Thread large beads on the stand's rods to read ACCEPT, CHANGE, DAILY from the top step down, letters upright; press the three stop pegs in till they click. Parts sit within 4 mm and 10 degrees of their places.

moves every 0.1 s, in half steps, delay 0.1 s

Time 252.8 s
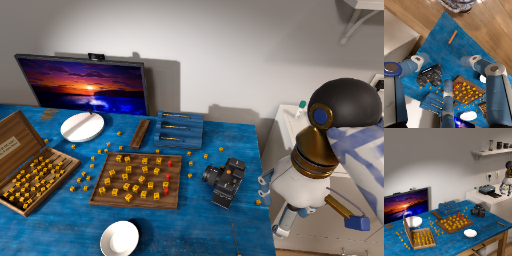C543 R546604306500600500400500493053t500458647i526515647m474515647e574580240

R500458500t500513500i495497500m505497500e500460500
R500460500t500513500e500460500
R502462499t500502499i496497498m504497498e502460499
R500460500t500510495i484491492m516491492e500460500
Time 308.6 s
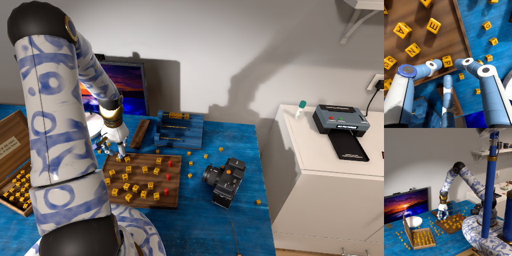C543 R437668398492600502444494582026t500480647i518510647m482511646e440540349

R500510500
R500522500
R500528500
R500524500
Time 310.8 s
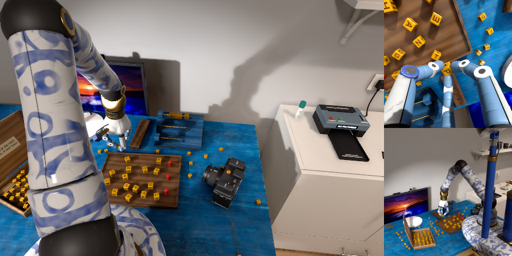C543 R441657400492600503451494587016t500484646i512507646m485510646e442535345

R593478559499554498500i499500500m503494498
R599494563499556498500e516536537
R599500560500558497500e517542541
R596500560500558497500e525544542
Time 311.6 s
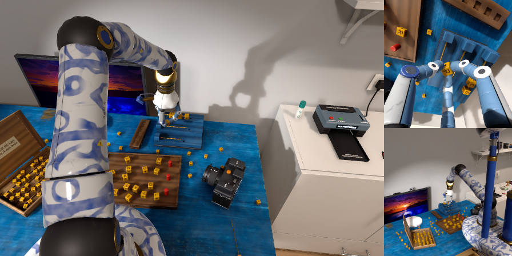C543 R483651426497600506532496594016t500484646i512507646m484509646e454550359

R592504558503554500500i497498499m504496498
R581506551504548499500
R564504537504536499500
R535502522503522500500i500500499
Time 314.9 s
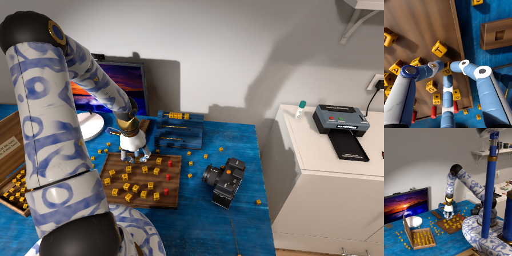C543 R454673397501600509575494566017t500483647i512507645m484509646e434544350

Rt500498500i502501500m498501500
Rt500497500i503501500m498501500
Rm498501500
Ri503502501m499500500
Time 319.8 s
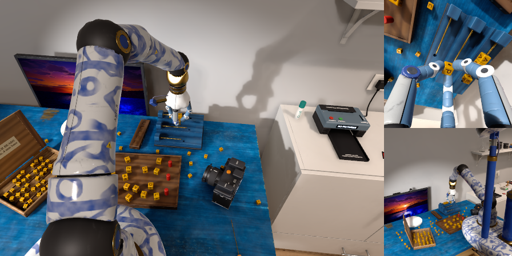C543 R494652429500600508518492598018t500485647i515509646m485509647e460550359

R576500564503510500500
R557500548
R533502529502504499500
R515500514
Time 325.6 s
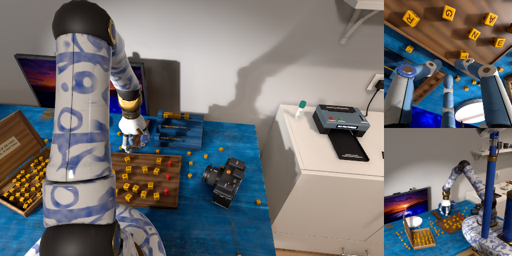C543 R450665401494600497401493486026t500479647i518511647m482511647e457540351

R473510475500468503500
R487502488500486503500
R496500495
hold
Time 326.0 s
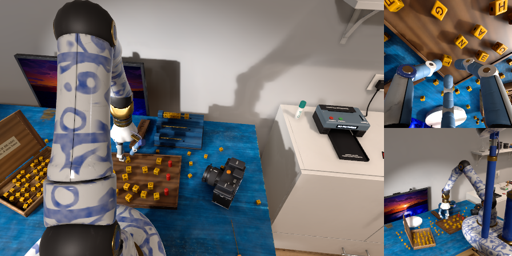C543 R445667396492600496407491464026t500479647i518511647m482511647e457540351

hold
R500504500500500500500
R500512500e491508505
R500522500500498500500
R500528500
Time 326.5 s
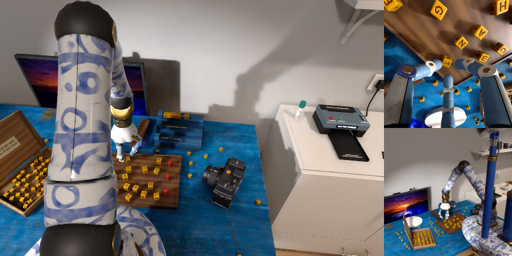C543 R445669396492600496407491464026t500479647i518511647m482511647e456541352

R501522502
R500514500
R500506500
hold
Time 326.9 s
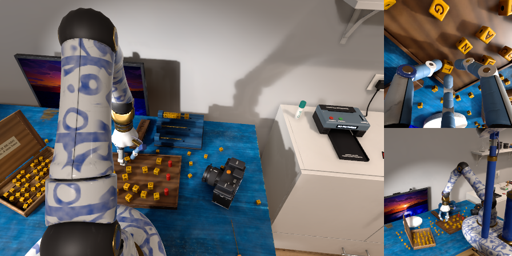C543 R445674396492600496407491464026t500479647i518511647m482511647e456544355

hold
Rt500503500i497498500m502498500
Rt500505500i496497500m504497500
Rt500505500i495497500
Rt500505500i495497500m504497500
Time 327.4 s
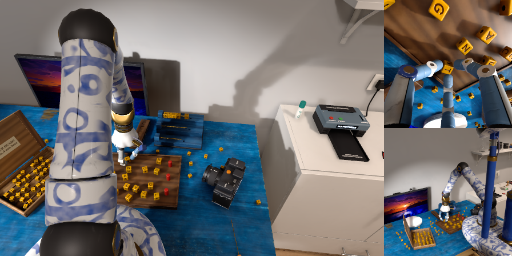C543 R445674396492600496407491464022t500482647i517510647m484509647e456544355

Rt500502499i496498498m503498498
Rt500503498i494497497m506497497
R500498500i494497496
R500490500i495497497
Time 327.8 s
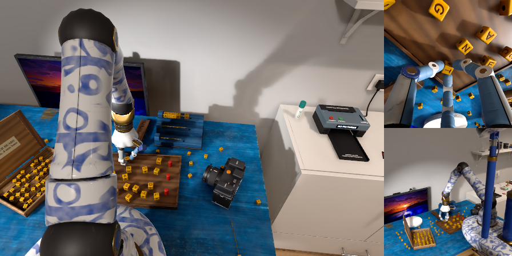C543 R445674396492600496407491464018t500483647i515509647m485508647e456544355

R500478500m505499498
R504452502500504500500
R511426506499510498500
R530418522500528497500
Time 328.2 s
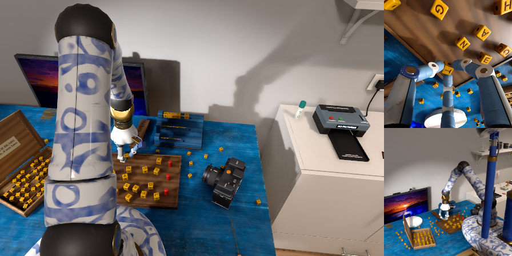C543 R445668397492600496407491465018t500484646i515508647m485508647e456540352

R550424536499548496500
R569450549498566494500
R581478557499578496500
R586494563499584496500
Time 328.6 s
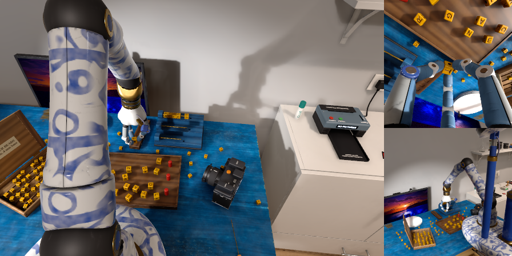C543 R455652404494600498400494499018t500484646i515508647m485508647e458535346

R586498563502584496500
R585502562502584496500e506538534
R586502560503584497500e506544537
R588502562503584497500
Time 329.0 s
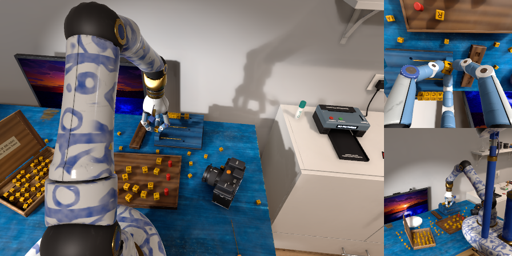C543 R475652418496600501420496559018t500484646i515508647m485508647e460542353

R586500560504584499500
R586500560504584499500
R585500562506582500500
R578502557506578500500i494499498
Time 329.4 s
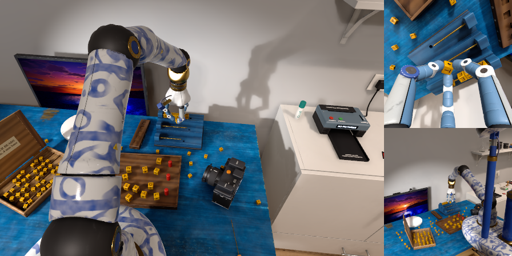C543 R494651431499600505472495596018t500484646i515508647m485508647e465554362

R570502548506568500500
R546500532506544500500
R524500516503522500500
R509500508503510500500
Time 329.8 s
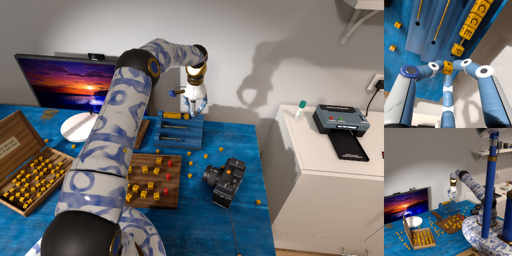C543 R508652442501600508520492598018t500484646i515509647m485508647e473567367

hold
R499500498
hold
hold
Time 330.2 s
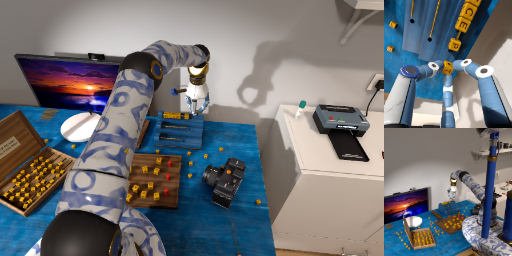C543 R510652443501600509525491597018t500484646i515509647m485508647e474568367

R501502502500498497500
R501508502i495497497m506499497
R500518500500496497500
R500526500499492496500
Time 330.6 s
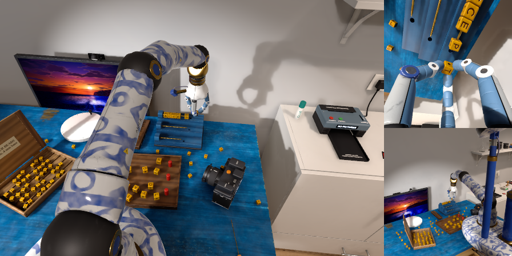C543 R510653443502600509524491597018t500484646i515509647m485508647e473569367

R500524500
R498518501
R494508500
R489502499
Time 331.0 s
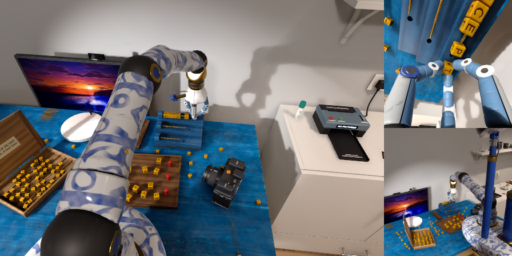C543 R510658443504600508520491598018t500484646i516509646m486509646e473571368

R484500500
R480498501
R480498501
R481500503
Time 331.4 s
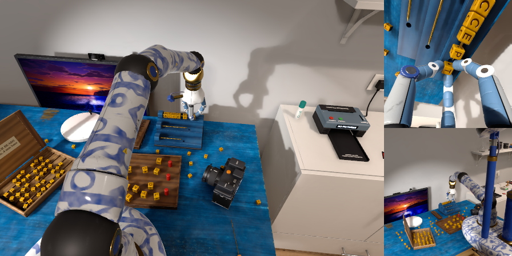C543 R506658443504600509520491598018t500484646i516509646m486509646e471570368

R487500500
R493500501
hold
hold
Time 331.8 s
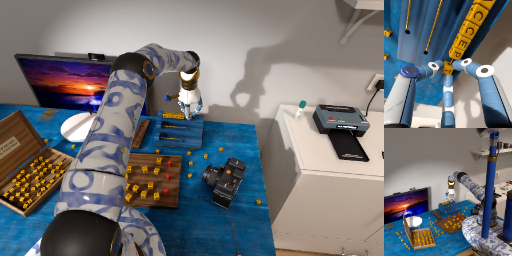C543 R503658443504600509520491598018t500484646i516509646m486509646e469569368

hold
Rt500501499i497499499m502499499
Rt500499500i500499500m501500500
Ri501500500m499501500
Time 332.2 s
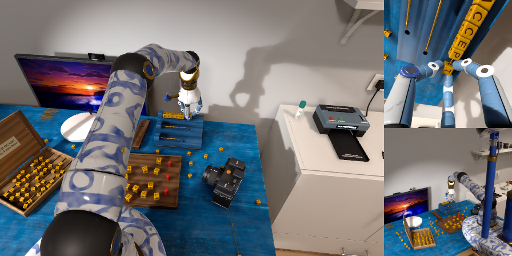C543 R503658443504600509520491598019t500484646i516509646m485509646e469570368

Rt500498500i502501500m499501500
Rt500498500m499501500
hold
R499498498500498503500
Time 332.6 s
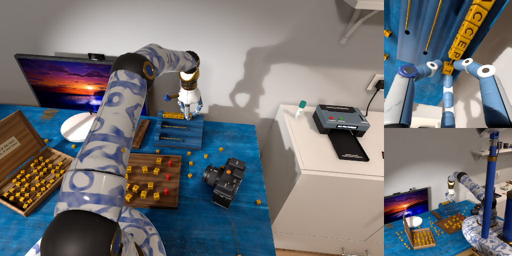C543 R503658443504600509520491598022t500481646i517510646m484510646e469570368

R502498499501500507500i502500500
R503498497500500516500i502500500
R505498496502500527500
R507494496503502534500
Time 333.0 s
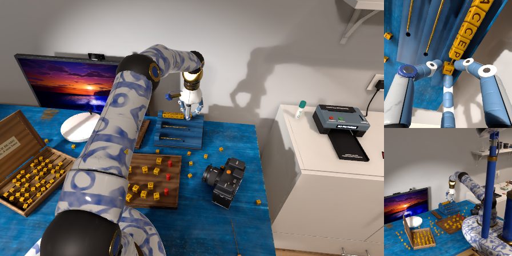C543 R503658443495599509520492598023t500481646i517511646m484510646e472570368

R508492493503502537500
R506496495503500534500t500499500i500499500m499500500
R507498496504500529500i499500500
R503498497501500520500
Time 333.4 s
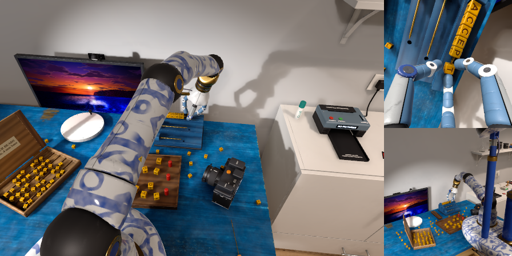C543 R504657442470595511523496597024t500481646i518510646m483510646e485574366

R496498498501500510500t500499500
R490500501
R486500502m499500500
R484500500
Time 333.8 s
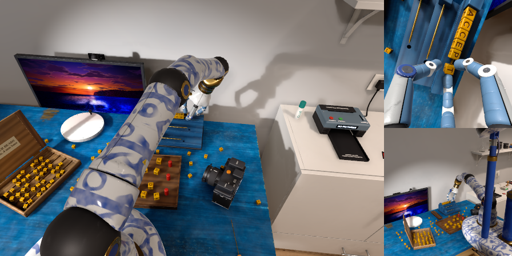C543 R503656442464592512523497597025t500480646i518510646m483510646e489577366

R484500500
R487498500
R493500501
R496500501
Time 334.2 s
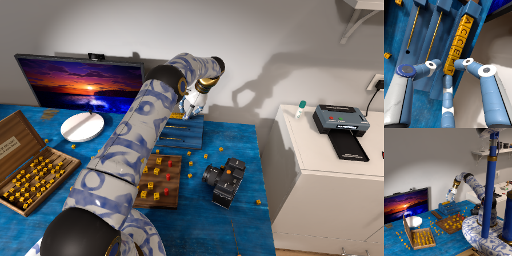C543 R500656442464592512523497597026t500479646i518510646m482510647e487575366

hold
hold
Rm501501500
Rm502501500
R500496500
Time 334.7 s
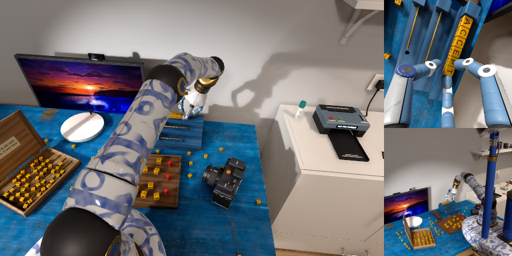C543 R499656442464592512523497597026t500479646i518510646m481510647e487575366

R500486500
R496476495500498500500
R491470489502494499500
R473472475506480495500m501499499e470442489
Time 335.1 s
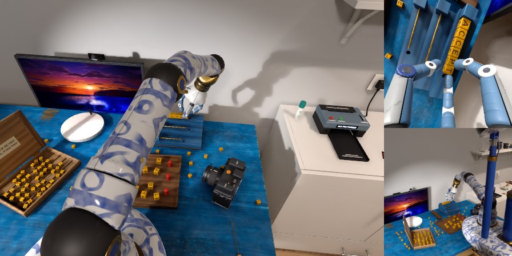C543 R499654442464592512522497597026t500479646i518510646m482511647e486573365

R453484451512462490500m500499500e450414479
R432494427514446485500
R419498412515434484500
R412498407515428484500
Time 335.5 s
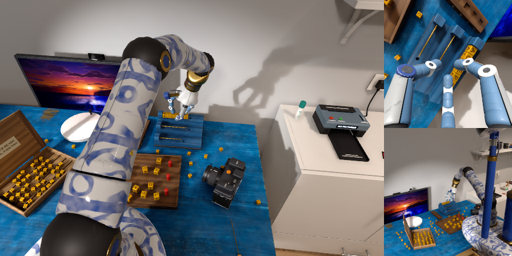C543 R489650432468594510496488599025t500479646i518510646m482510647e477555361

R412498407514426483500
R412498407513426484500
R412500407511426485500
R412510407508426485500
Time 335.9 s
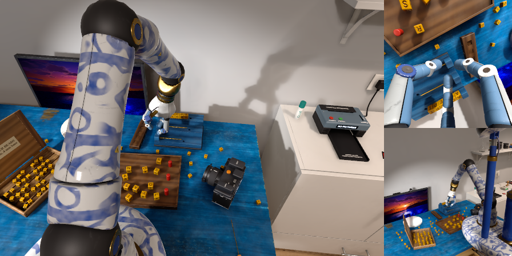C543 R470650411475597506443480580025t500479646i518510646m482510647e467537349

R412524407507426486500
R412542407505426488500
R413558408504426489500
R416560411503428492500
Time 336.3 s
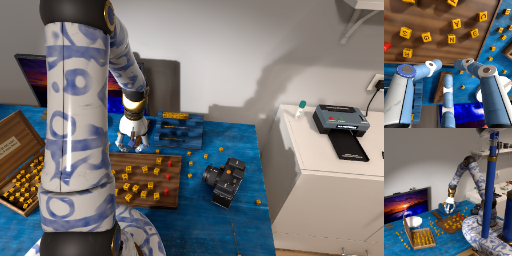C543 R451656390484599502407485534025t500479646i518510646m482510647e459530341

R424548418503434492500
R441530435502450493500
R463514460499470496500e465502496
R484504482499486498500e482500497
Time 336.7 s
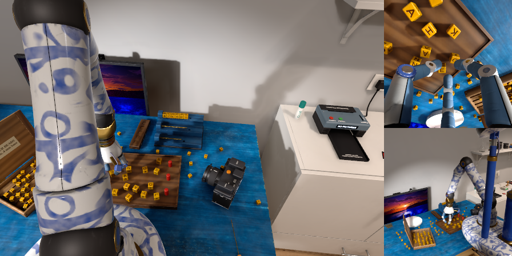C543 R434667373491600498401491486025t500479646i518510646m482510647e450531341

Re496500498
hold
hold
hold
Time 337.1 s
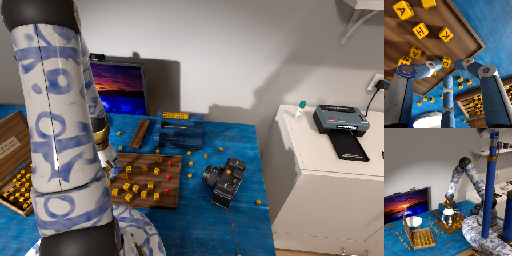C543 R432667371492600497402492480025t500479646i518510646m482510647e447531341

R500504503
R498512504
R498522504
R500528503
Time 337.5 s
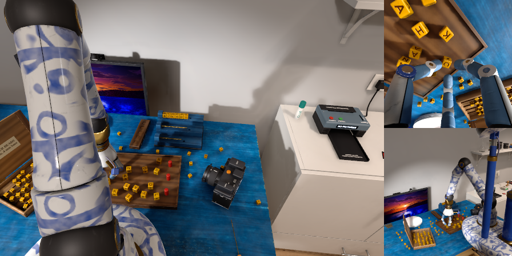C543 R432669371492600497402492480025t500479646i518510646m482510647e447532342

R500524500
R500514500
R500506500
hold
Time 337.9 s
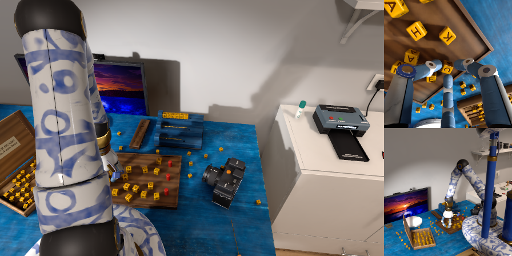C543 R432674371492600497402492480025t500479646i518510646m482510647e447536346

hold
Rt500502501i499499501m503498500
Rt500504501i497498501m505497500
Rt500505500i496498500
Rt500506500i495497500m505497500
Rt500503499i496498498m503498498
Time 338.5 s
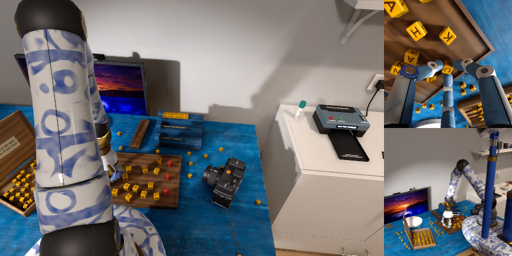C543 R432674372492600497402492480020t500482647i516509647m485509647e447536346

Rt500504498i494496497m506497497
R500498500i494496496m506497496
R500492500
R501478502
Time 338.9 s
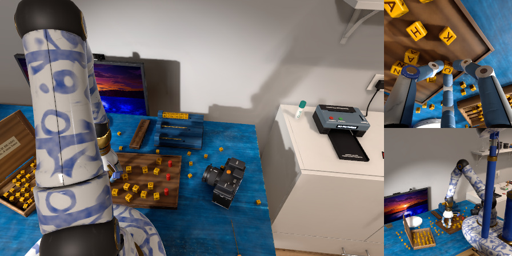C543 R432674372492600497402492480018t500483647i516509647m486508647e447536346

R507448505500502500500
R515422511499510498500
R536414530499528498500t500504498i494497498m504498498
R561420550497548497500
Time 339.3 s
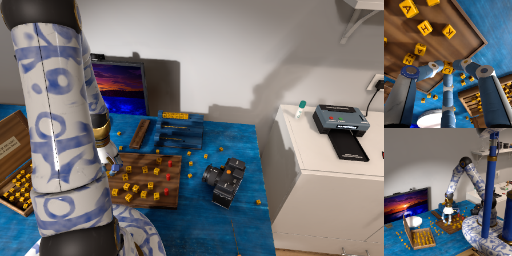C543 R434663373492600498402492484018t500483647i516509647m486508646e449529338

R581444567497564497500
R592472576499574496500e509508516
R595492579499576496500
R595500579500576494500
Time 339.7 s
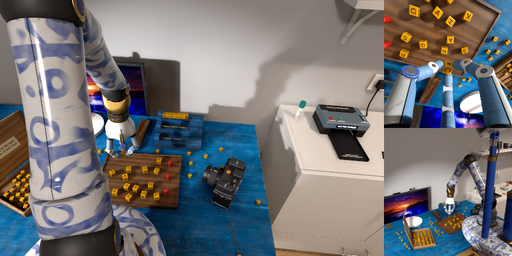C543 R450650386493600500404494529018t500483647i516509647m486508646e453526335

R598502580502578496500
R596500578503576497500
R596502578503576497500
R596504578503576497500
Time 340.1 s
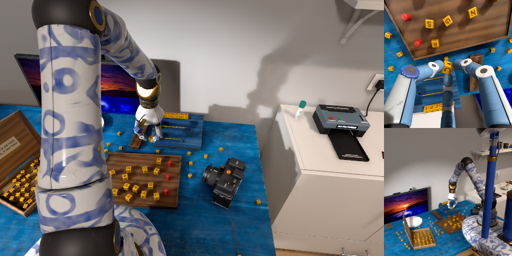C543 R472650404496600503437495577018t500483647i516509647m486508646e456533345

R596512578504576499500
R595522577506576500500m505499498
R588530572506570500500
R576532564506562500500
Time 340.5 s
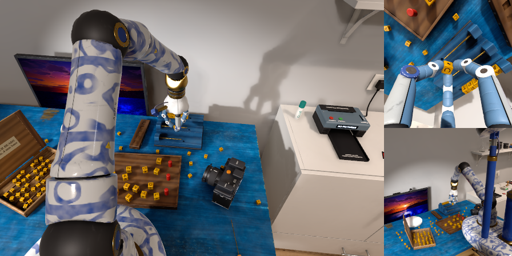C543 R493652421499600506490494599018t500483647i516509647m486508646e462547357

R551520544506542500500e515554529
R527508522504522499500e505528515
R509502508
R504500502502502499500
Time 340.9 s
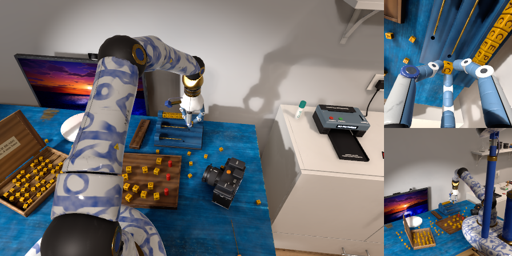C543 R505657431500600508523492597018t500484647i516509647m486508646e466559364

hold
hold
R498504501
R498510501501502502500
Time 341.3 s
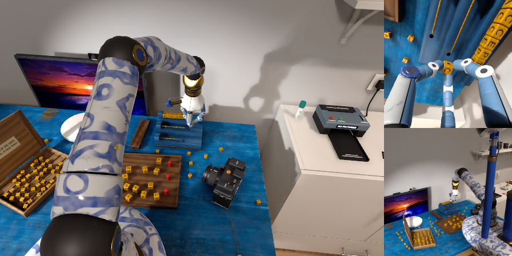C543 R506657431501600509524491597018t500484647i516509647m486508646e466559364

R497518503
R494526502500504503500
R494526502
R498522501501502502500
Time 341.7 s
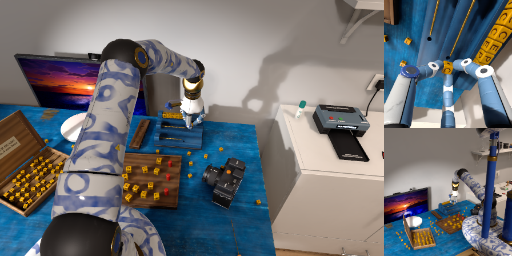C543 R505661432500600509526492596018t500484647i516509647m486508646e467561365

R497512500
R494504500
R487500500
R483500502
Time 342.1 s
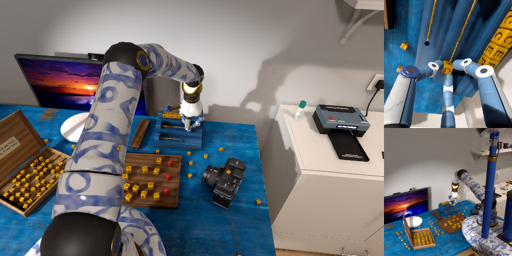C543 R504664432499600509527491596018t500484647i516509647m486508646e467563366

R481500503i493497497
R483500502
R487500500
hold
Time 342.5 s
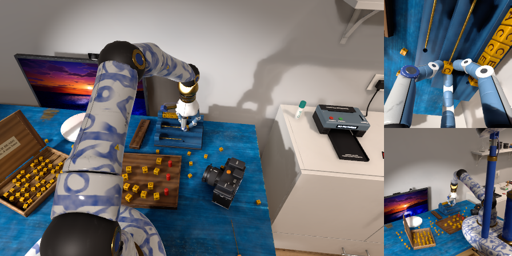C543 R500664433499600509527491596018t500484646i515510647m486508646e465562366

R497500500
hold
hold
hold
Rt500501499i497498498m502499499
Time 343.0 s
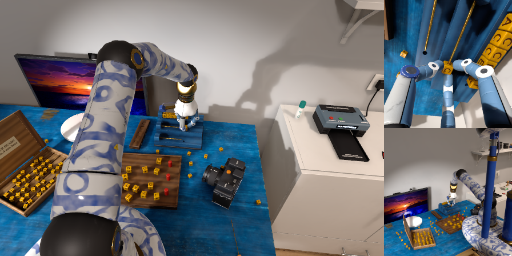C543 R499664433499600509527491596018t500484646i515510647m486508646e464562366

Rt500500501i499500500m501500500
Rt500499500i501501500m499501500
Rt500498500i501501500m499501500
Ri502501500m498501500
